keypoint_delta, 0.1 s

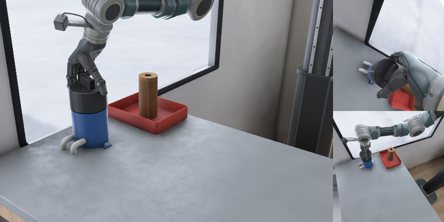R -189 341 905, 17 97 -16, -71 23 66, 96, tips 15 -17 120, 22 111 121, 4 112 122, -13 112 118, -28 110 99. Base. Camera 1298, 1 40 92, 100 -2 0

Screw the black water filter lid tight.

R492499488540501570487501475t500500500i500500500m500500500l500501500 B500500500
